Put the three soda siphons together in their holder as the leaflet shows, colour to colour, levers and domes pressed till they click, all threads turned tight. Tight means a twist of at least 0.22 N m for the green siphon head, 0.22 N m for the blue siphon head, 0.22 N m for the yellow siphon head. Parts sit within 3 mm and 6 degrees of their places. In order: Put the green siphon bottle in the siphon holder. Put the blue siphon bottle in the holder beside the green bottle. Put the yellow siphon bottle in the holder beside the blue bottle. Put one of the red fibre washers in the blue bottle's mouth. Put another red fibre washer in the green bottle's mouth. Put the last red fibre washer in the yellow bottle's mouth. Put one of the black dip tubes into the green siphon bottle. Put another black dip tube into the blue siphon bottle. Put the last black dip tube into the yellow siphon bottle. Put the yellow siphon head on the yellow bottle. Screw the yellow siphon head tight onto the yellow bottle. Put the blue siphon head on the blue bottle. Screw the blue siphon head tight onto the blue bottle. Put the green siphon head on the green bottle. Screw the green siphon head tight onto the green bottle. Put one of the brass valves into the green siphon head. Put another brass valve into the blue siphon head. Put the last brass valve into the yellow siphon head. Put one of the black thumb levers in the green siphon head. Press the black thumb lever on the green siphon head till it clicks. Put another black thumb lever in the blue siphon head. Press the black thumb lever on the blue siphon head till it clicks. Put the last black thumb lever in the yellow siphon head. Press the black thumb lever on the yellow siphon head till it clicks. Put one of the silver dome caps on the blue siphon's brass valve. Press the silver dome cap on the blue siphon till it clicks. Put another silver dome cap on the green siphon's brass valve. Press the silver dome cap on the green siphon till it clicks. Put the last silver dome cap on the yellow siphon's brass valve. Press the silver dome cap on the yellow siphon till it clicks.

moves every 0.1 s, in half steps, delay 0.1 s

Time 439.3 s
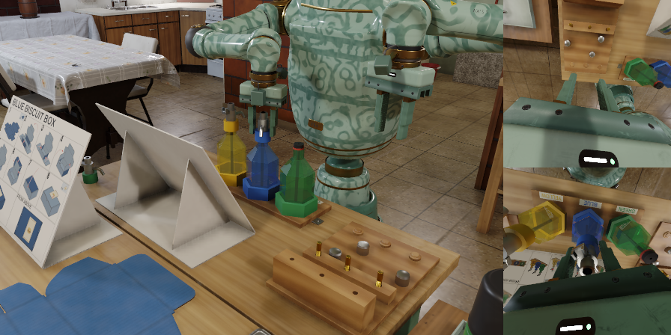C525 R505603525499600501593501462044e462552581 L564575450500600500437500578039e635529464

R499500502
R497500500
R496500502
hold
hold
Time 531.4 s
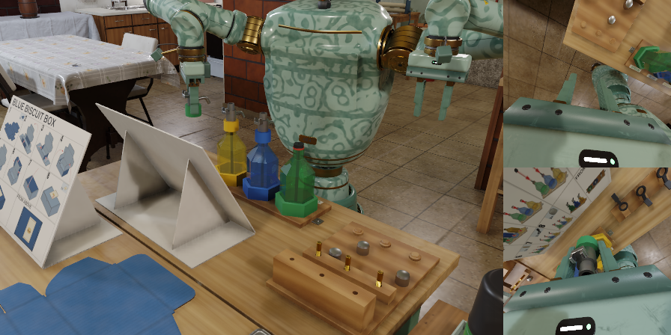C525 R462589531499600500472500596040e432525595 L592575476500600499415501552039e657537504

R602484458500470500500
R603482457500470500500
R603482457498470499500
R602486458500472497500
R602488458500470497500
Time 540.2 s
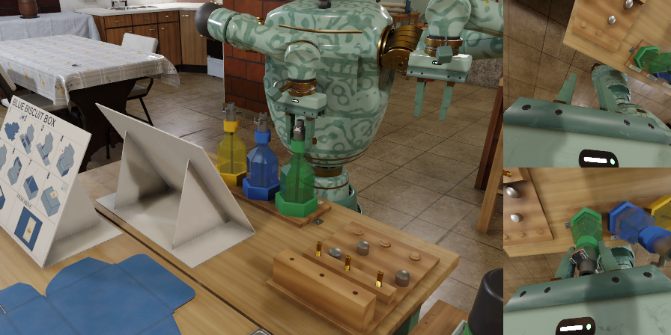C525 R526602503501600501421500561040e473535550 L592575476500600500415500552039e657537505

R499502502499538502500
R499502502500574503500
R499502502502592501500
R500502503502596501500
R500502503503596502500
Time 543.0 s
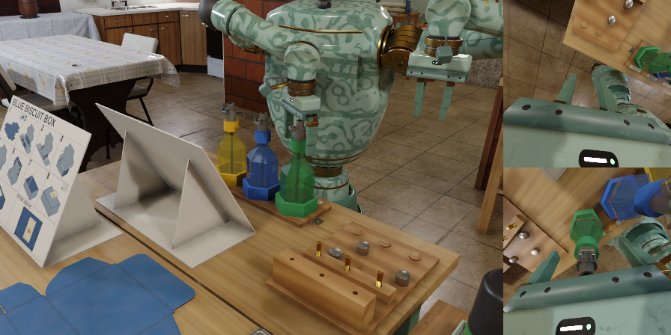C525 R526603503501600501456499590110e476529551 L592575476500600500415500552039e657537505

R500498500498390499500
R500500500498388499500
R500500500498388499500
R499498502497388500500
R500498503497388500500
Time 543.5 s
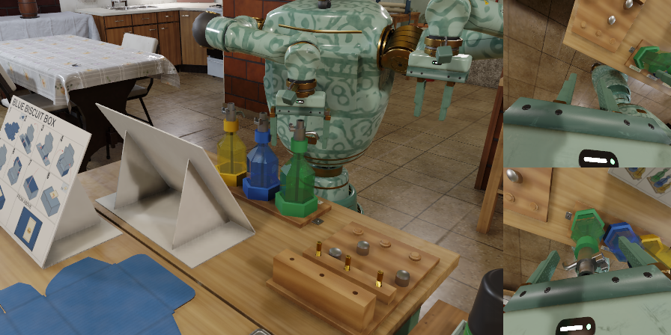C525 R526603503501600501400501507110e471540550 L592575476500600500415500552039e657537505

R502500501498388499500
R500500500498390499500
R500500500497390500500
R499498502497388500500e501544498
R499498502497388500500
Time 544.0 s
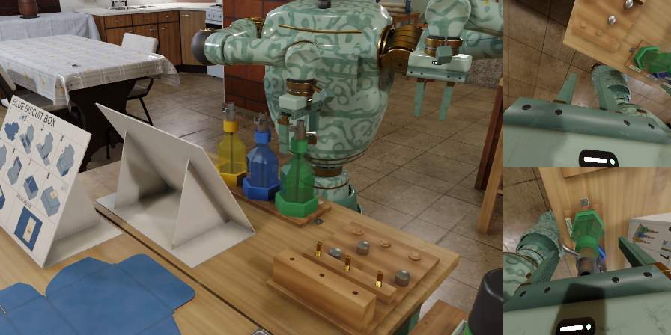C525 R526603503501600501444501417110e470551549 L592575476500600500415500552039e657537505

R500500500497388500500
R502500501500390500500e511542498
R502500501500390500500
R502500501497388500500
R499498502497388500500
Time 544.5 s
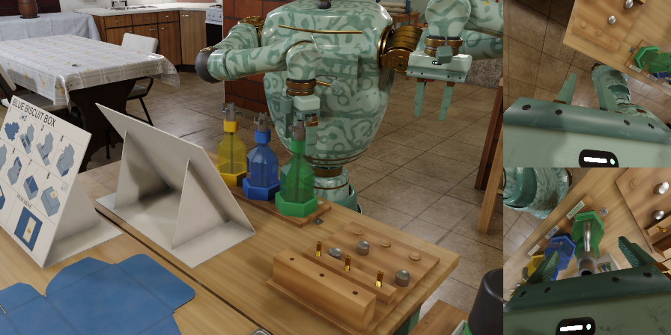C525 R526603503501600501544501410110e472563549 L592575476500600500415500552039e657537504

R499498502498390499500
R500500500498388499500e506514502
R500500500497388500500e502504501
R502500501497388500500e500500500
R502500501498390499500e500502500
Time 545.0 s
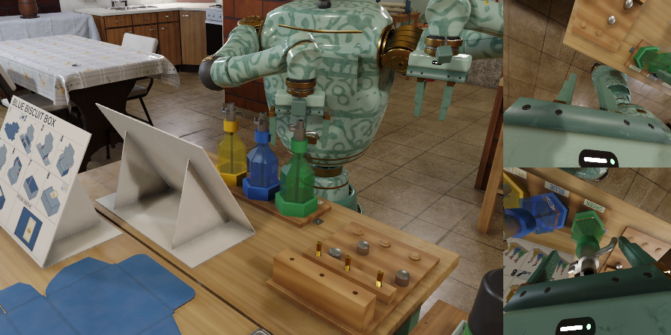C525 R526603503500600501600500493110e474568549 L592575476500600500415500552039e657537505

R500498500498388499500e499500502
R500498503498388499500e499500502
R500500503498388499460e499502502
R499500502498388499460
R500500500498392499460
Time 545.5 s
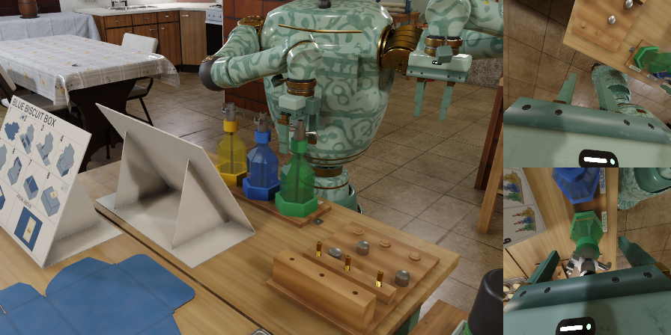C525 R526603504501600501556498583095e475568549 L592575476500600499415500552039e657537505

R500498500498426499469
R500498500497472500500
hold
R500500503500500500500
hold
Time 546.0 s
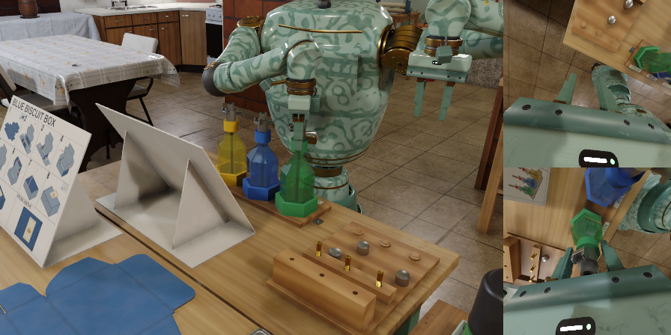C525 R526603504501600501515499599049e476572549 L592575476500600500415500552039e657537505

hold
R500498500500500500497
hold
R500498500500500500497
hold
R500500500500500500497
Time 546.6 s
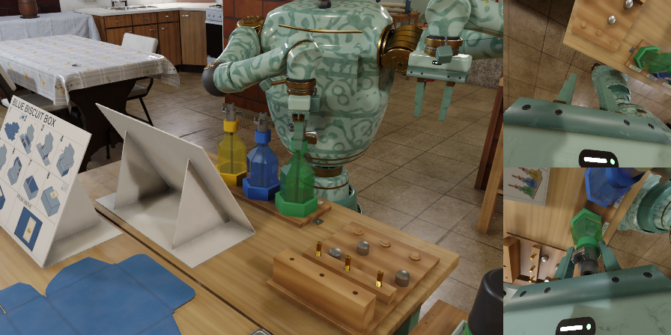C525 R526603503501600501515499599043e476572549 L592575476500600500415500552039e657537505

hold
R500500503500500500497
hold
R500500500
R500500500500500500509
hold
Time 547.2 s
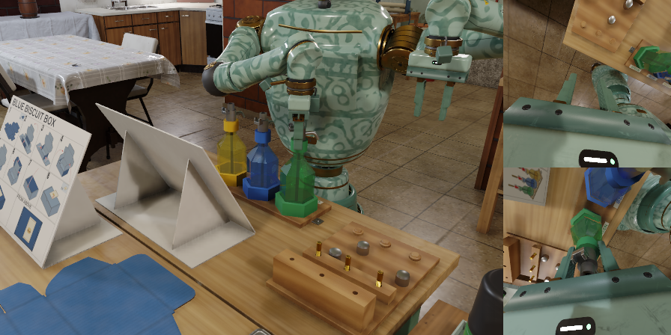C525 R526603503501600501515499599040e476572549 L592575476500600499415500552039e657537505

hold
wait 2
R500500500502544501490
R500500500502588501500
R499500502502604501500
R500500503503604500500
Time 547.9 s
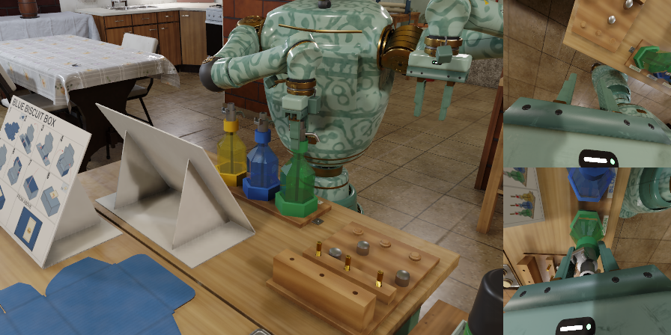C525 R526603503501600500554499584040e475569549 L592575476500600499415500552039e657537505

R502500501503604500500
R502500501504604501500e490464500
R500502503504606501500
R500502503503604500500
R499502502503606500500
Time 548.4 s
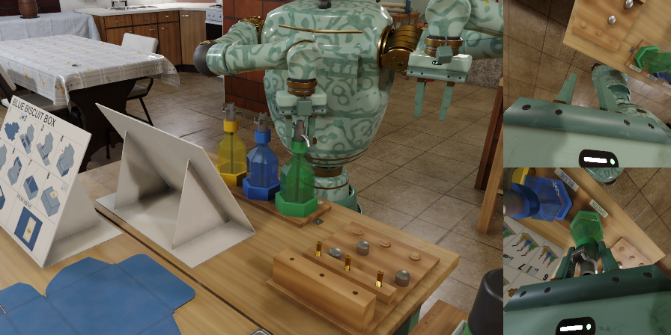C525 R526603503500600500600500502040e471559549 L592575476500600500415500552039e657537504

R499502502504606498500
R500502500504604498500
R502502501503604500500
R500502503503604500500
R499502502503604500500
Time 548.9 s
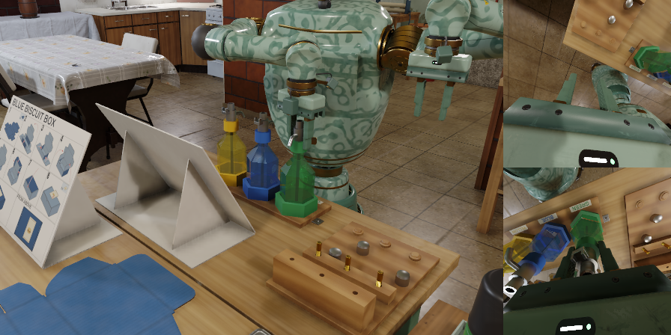C525 R526603503501600500557500418040e470548549 L592575476500600499415500552039e657537504

R499502502503604500500
R499502502504604501500
R500504503504604501500
R499504504504604501500
R499504504504604501500
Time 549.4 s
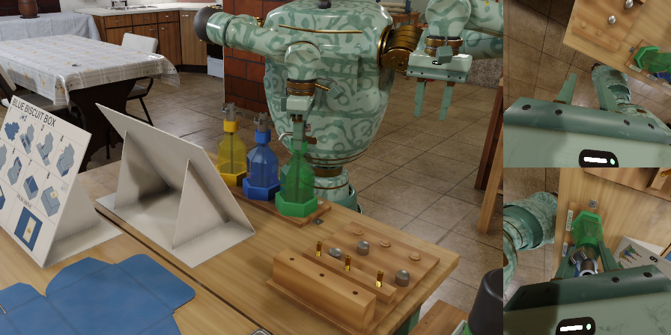C525 R526603503501600500464500407040e472537550 L592575476500600499415500552039e657537504

R499504504504604501500
R501504506504604501500
R501504506504604501500
R501504506506604499500
R501504506506606499500e516482502
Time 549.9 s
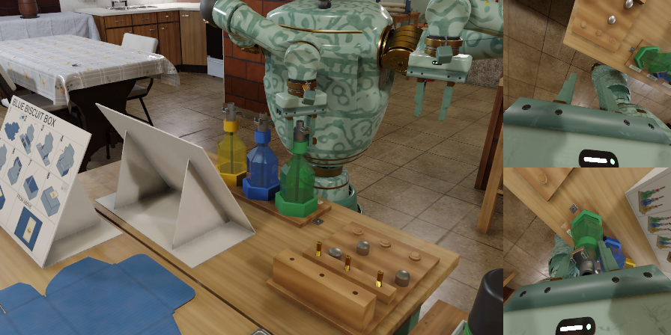C525 R526603503500600499402500478040e476527552 L592575476500600500415500552039e657537504

R501504506504604498500e503498500
R501504506504604498500e498504499
R501504506504604498500e496506499
R504504505503604500500e500506497
R504504505503602500500e502504497
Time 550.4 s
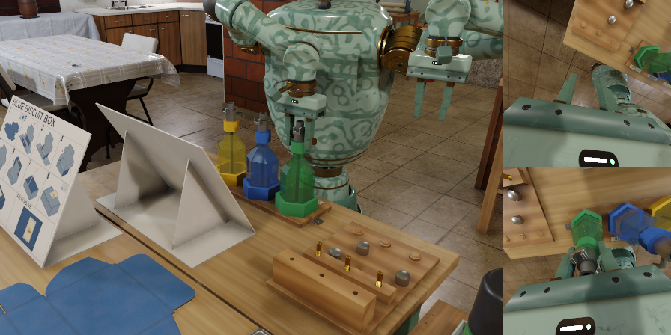C525 R526603503500600500428500569040e478524552 L592575476500600500415500552039e657537504

R501504506503604500500
R501504506503606500500
R502504504503596500500
R502504504503560500500
R502504504503522500500
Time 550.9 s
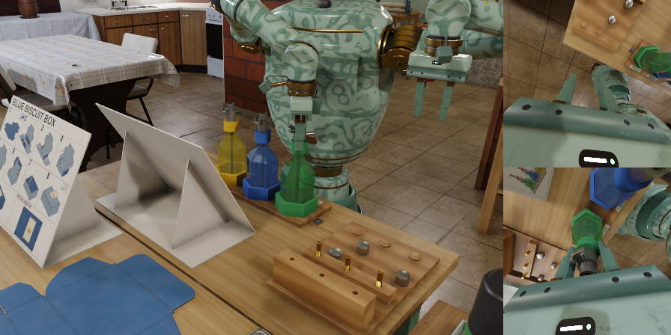C525 R526603503501600500511500599040e482519553 L592575476500600499415500552039e657537505

hold
hold
R500500500500500500500
hold
hold
hold
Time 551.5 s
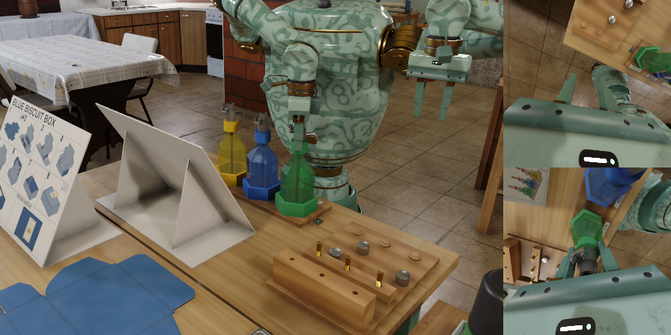C525 R526603503501600500517500599040e483518554 L592575476500600499415500552039e657537505

R500500500500500500500
hold
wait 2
R499500502500500500510
R499500502500500500504
R500500500500500500540
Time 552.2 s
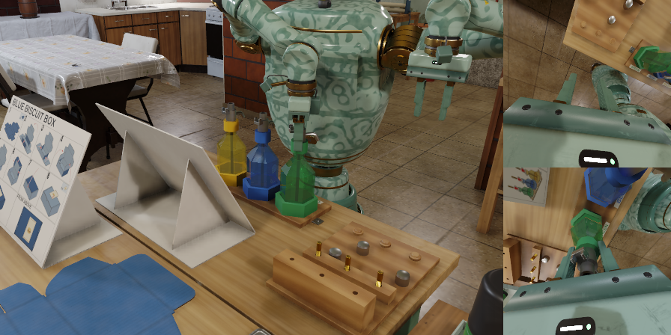C525 R526603503501600500517500599045e483518553 L592575476500600499415500552039e657537505

R502498501500500500540
R502498501500500500540
R500498503500500500530
hold
R500500500
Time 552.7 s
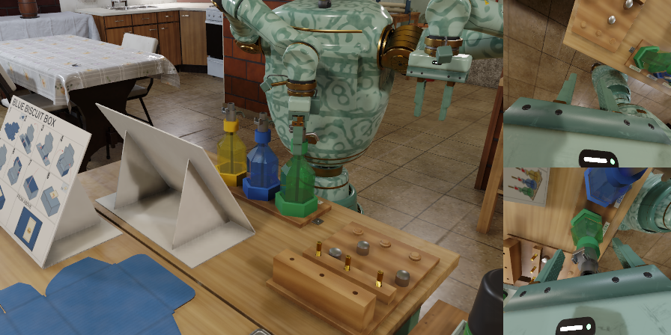C525 R526603503501600500517500599098e483518553 L592575476500600500415500552039e657537505

hold
R500502503500468500500
R502502504500422500500
R502502504500396500500
R500500503498390499500
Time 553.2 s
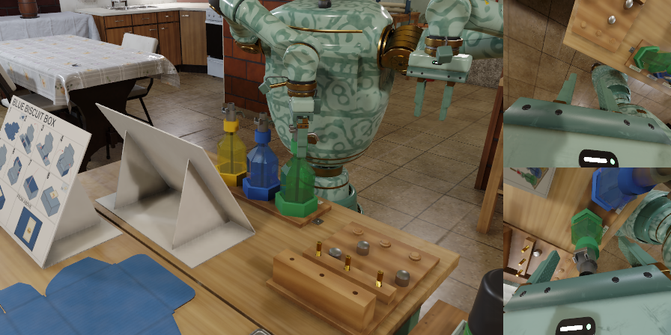C525 R526603503501600501489499599110e481521553 L592575476500600499415500552039e657537505

R500500500498388499500
R500500500498390499500
R500498500498390499500
R500498500498388499500
R499500502498390499500
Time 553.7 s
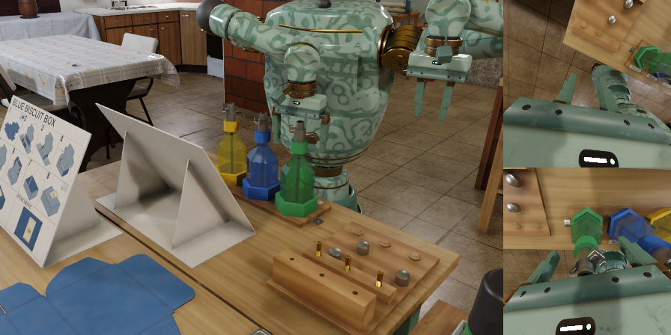C525 R526603503501600501409501541110e474533551 L592575476500600500415500552039e657537505

R500500503497388500500
R502498501497388500500
R500498500500388500500
R500500500500390500500
R500500500497390500500
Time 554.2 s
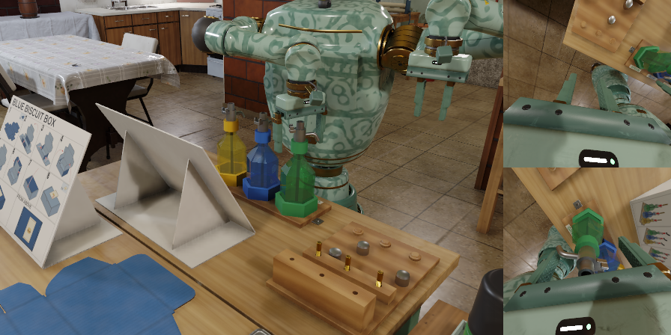C525 R526603503501600501419501441110e471544549 L592575476500600500415500552039e657537505

R500500500497388500500
R499498502498388499500
R500498503498388499500
R499500502497390500500
R502500501497388500500
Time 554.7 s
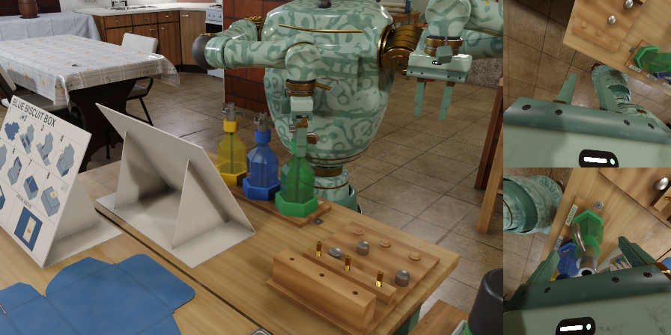C525 R526603503501600501509501400110e471555549 L592575476500600500415500552039e657537505

R502500501498388499500e510544500
R500498500498388499500
R500500500497388500500
R500500500497390500500
R500500500498390499500
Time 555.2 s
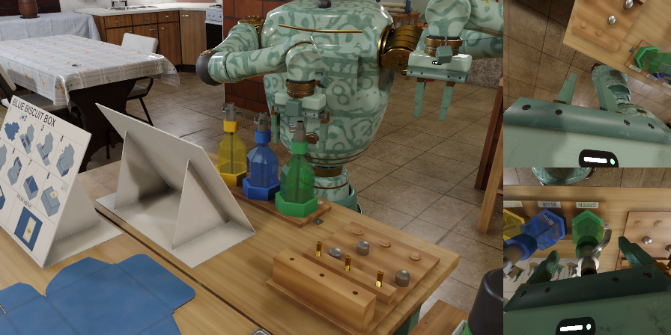C525 R526603503501600501591500459110e473565549 L592575476500600500415500552039e657537505

R499498502498388499500e504512501
R500498503497388500500e500500500
R502498501497390500500e498496499
R502500501498390499460e500502500
R500500500498388499460e503508502
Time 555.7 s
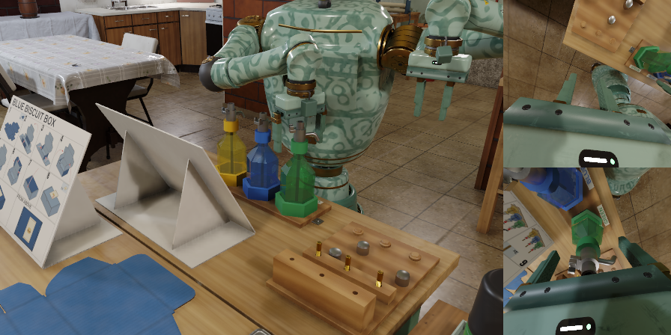C525 R526603503501600501581499558110e475569549 L592575476500600500415500552039e657537505

R499500502498388499460e504510501
R500498503498418499479
R502500501500462500500
R500500500
hold
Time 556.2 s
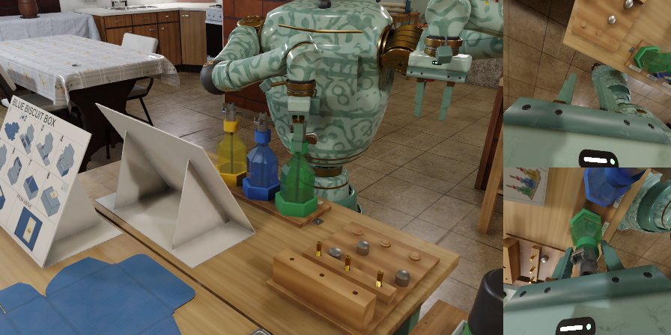C525 R526603503501600501515499599049e476571549 L592575476500600500415500552039e657537505

R499498502498502499497
hold
R500498500500500500497
hold
R502500501500500500497
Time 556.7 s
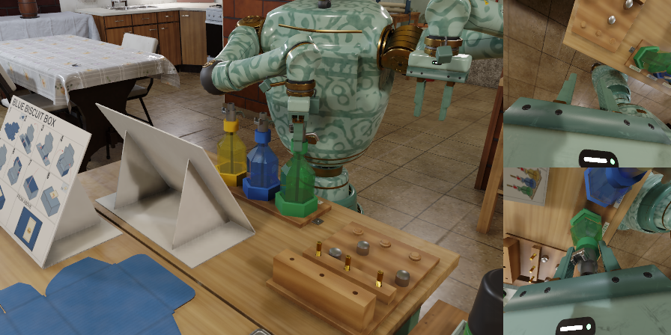C525 R526603503501600501515499599043e475571549 L592575476500600500415500552039e657537505

hold
R499500502500500500497
hold
hold
R499500502500500500496
R500500500500500500509
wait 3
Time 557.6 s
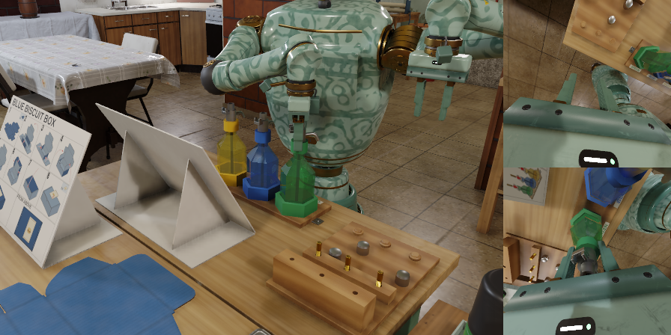C525 R526603503501600501515499599040e475571549 L592575476500600499415500552039e657537505

hold
R499500502502544501490
R499500502502588501500
R502500501502604501500
R502500501502604501500
R500500500503604500500
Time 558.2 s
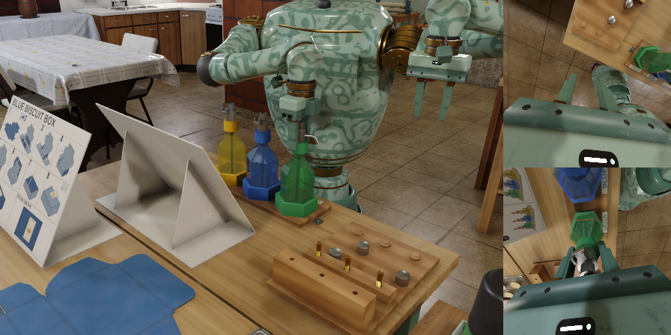C525 R526603504500600501569499572040e473565549 L592575476500600499415500552039e657537505

R500500500503604500500
R502500501503606500500e496468499
R500500503503604500500
R500500503503604500500
R500500503503604500500
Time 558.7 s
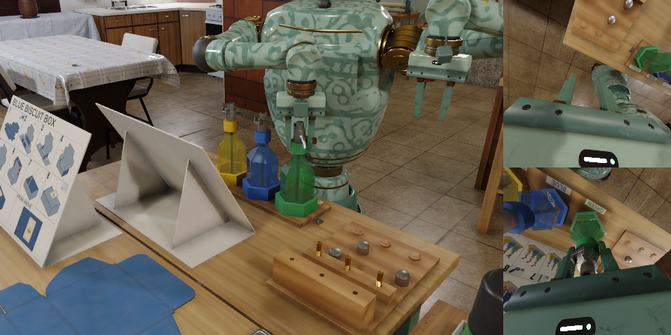C525 R526603503501600500598499483040e471555549 L592575476500600499415500552039e657537505

R499502502503604500500
R499502502503604500500
R499502502503604500500
R499502502504606501500
R500502503504606501500
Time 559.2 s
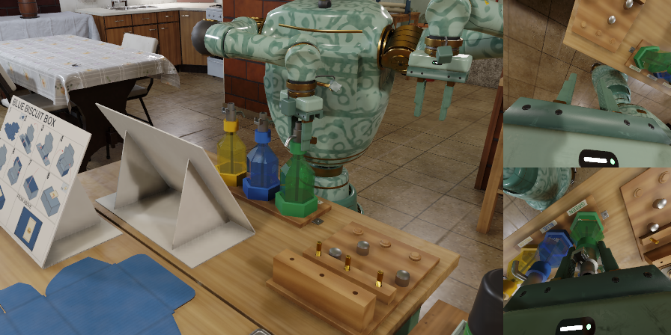C525 R526603503501600500540500408040e470545549 L592575476500600500415500552039e657537505

R500502503504604501500
R499502504504604501500
R499502504504604501500
R499504504504604501500
R499504504504602501500
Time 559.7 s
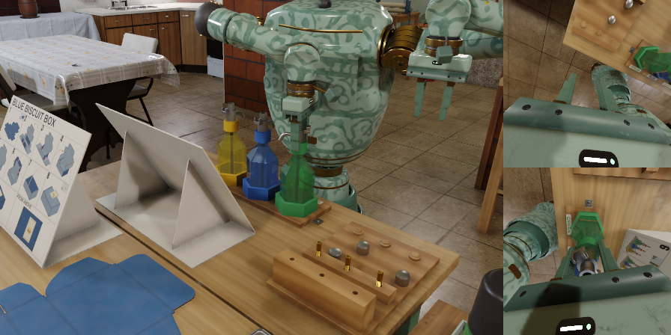C525 R526603503501600499446500416040e473535550 L592575476500600500415500552039e657537505

R501504506504604501500
R501504506506606499500
R501504506506604499500
R501504506506604499500e509490501
R501504506506604499500e500502500
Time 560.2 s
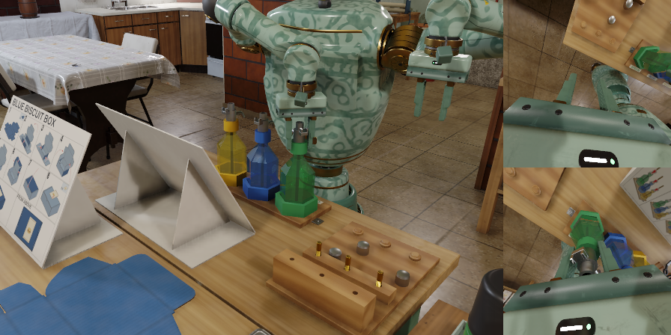C525 R526603503500600499400500498040e478525552 L592575476500600500415500552039e657537505

R501504506504604498500e498504499
R501504506503604500500e498504499
R504504505503604500500e497508498
R504504505503606500500
R502504507503604500500
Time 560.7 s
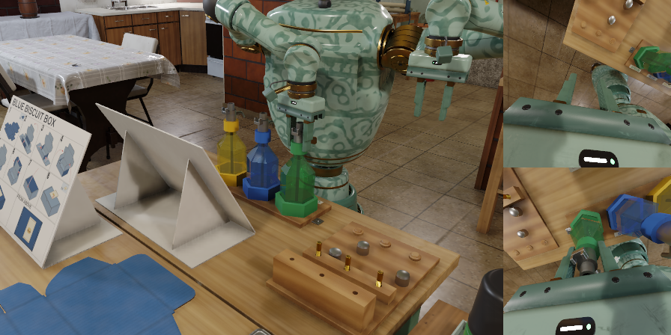C525 R526604503500600500443500582040e479525552 L592575476500600499415500552039e657537505

R502504507503604500500
R502504504503596500500
R502504504503560500500
R502504504503522500500
hold
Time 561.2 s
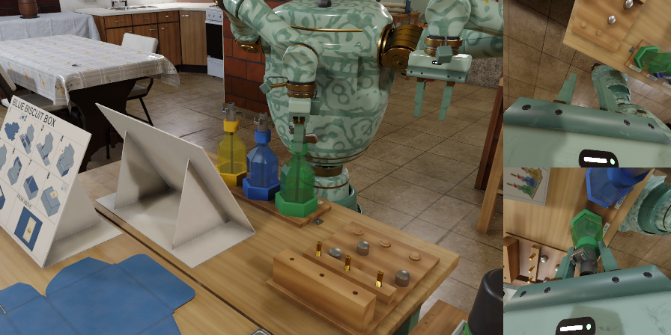C525 R526604503501600500516500599040e484518554 L592575476500600499415500552039e657537505

hold
R500500500500500500500
hold
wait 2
R500500500500500500500
hold
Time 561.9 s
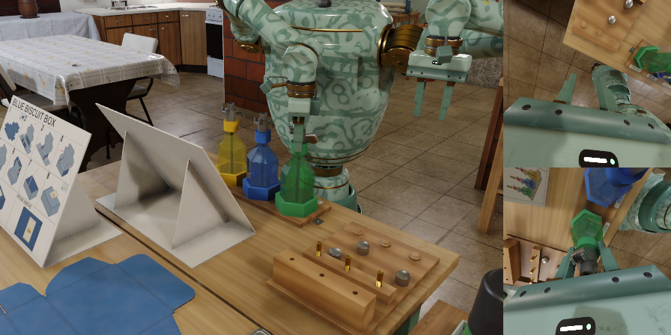C525 R526604503501600500517500599040e485517554 L592575476500600499415500552039e657537505

hold
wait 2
R499500502500500500510
R500500500500500500504
hold
hold
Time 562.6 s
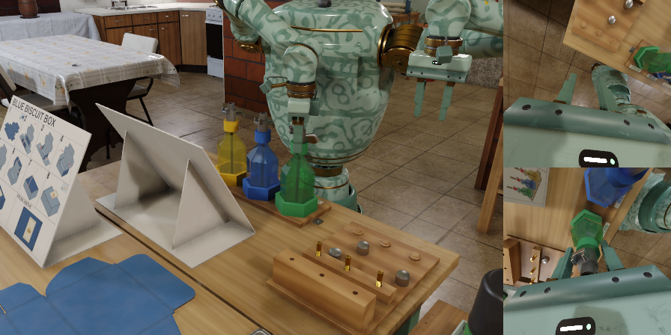C525 R526604503501600500517500598044e485517554 L592575476500600500415500552039e657537505

R500498503500500500540
R500498503500500500540
R499498502500500500540
R500500500500500500526
hold
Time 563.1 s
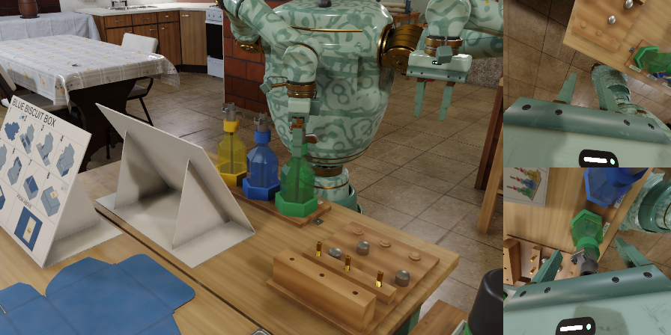C525 R526603503501600500517500599098e485517554 L592575476500600500415500552039e657537505

hold
R500500503500472500500
R502502504500426500500
R502502504501398498500
R500500503498390499500
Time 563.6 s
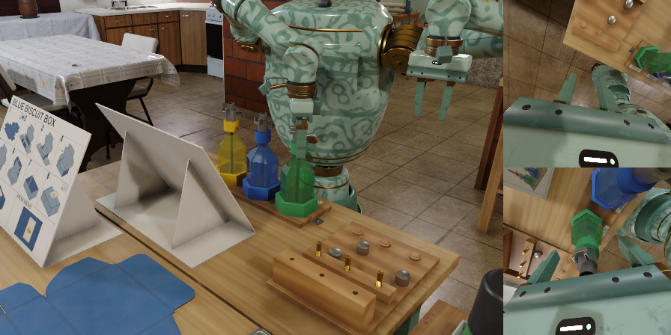C525 R526604503501600501492500600110e482520553 L592575476500600499415500552039e657537505

R500500500498388499500
R502498501498388499500
R500498500498390499500
R499500502498390499500
R499500502498390499500
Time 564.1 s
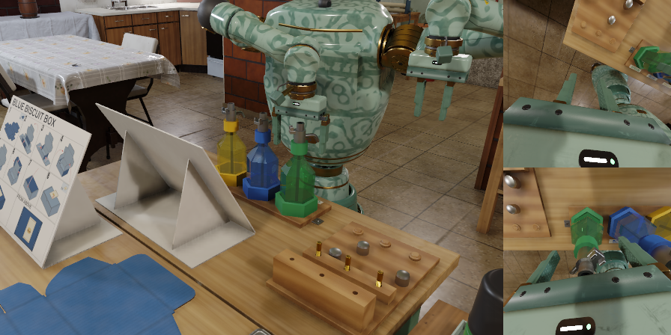C525 R526604503501600501410501543110e474532551 L592575476500600500415500552039e657537505

R502498501497390500500
R502498501497388500500
R500500500498388499500
R500500500498388499500
R500500500497390500500
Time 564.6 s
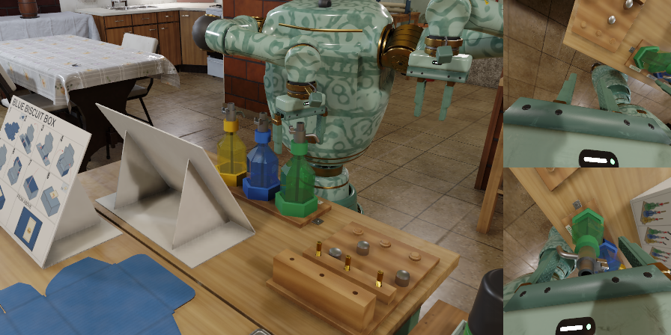C525 R526604503501600501418502443110e471543549 L592575476500600499415500552039e657537505

R499498502497390500500
R499498502497388500500
R500500500497388500500
R502500501498390499500
R502498501500388500500
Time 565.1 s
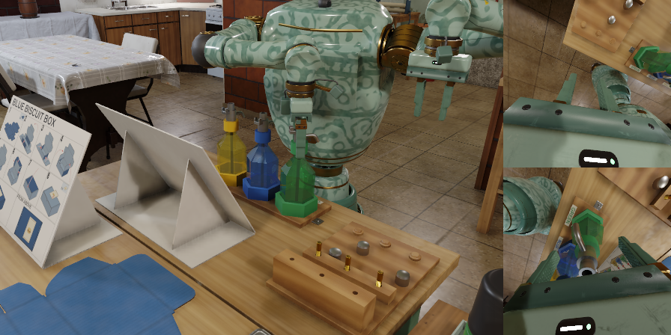C525 R526604503501600501508501400110e470554549 L592575476500600499415500552039e657537505

R500498500497388500500
R500500500497388500500
R500500503497388500500e512542501
R500500503498388499500
R500500500498388499500
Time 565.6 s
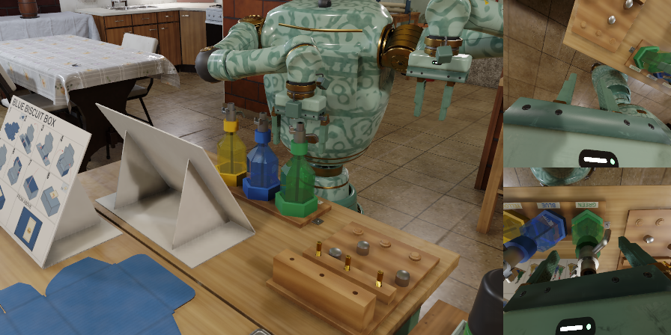C525 R526604503501600501590500457110e473564549 L592575476500600499415500552039e657537505

R500500500497388500500
R500498500497390500500e504510501
R500498503498390499500e498498499
R499500502498390499500e500500500
R500500500498388499460e502504501
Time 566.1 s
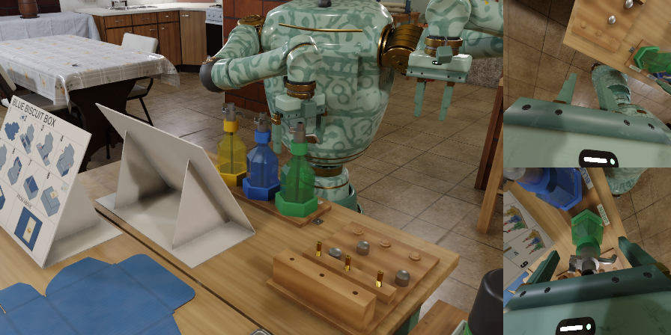C525 R526604503501600501582499557110e475569549 L592575476500600500415500552039e657537505

R500498500497388500460e504508501
R502500501497414500460
R502500501498458499479
hold
R499498502
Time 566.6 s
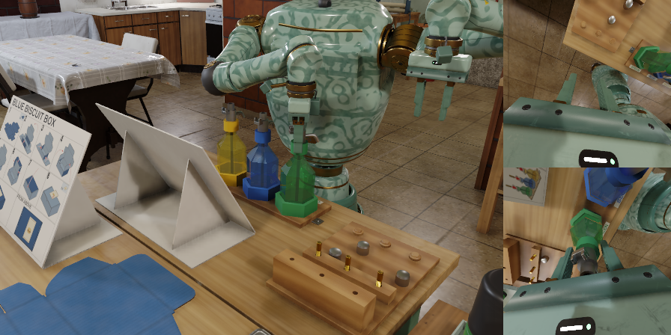C525 R526604503501600501515499599049e476572550 L592575476500600500415500552039e657537505

hold
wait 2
R500500500500500500497
R500500500500500500496
hold
R499498502500500500497
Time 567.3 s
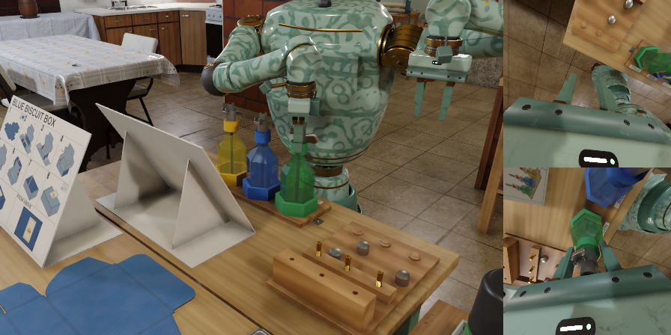C525 R526604503501600501515499599045e476572550 L592575476500600500415500552039e657537505

hold
R500498500500500500497
hold
hold
hold
hold
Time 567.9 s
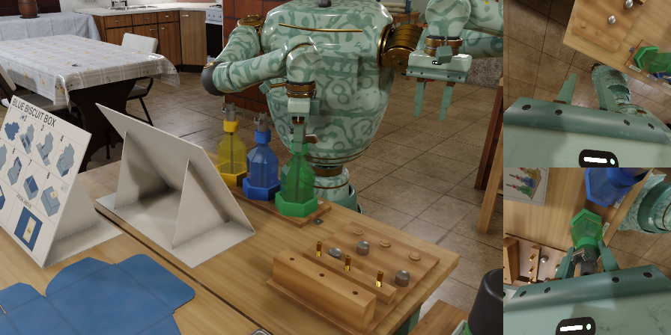C525 R526604503501600501515499599040e476572550 L592575476500600500415500552039e657537505

R500500503502546501490
R500500503502590501490
R500500503502606501490
R502500501503606500500
R500500500504608501500
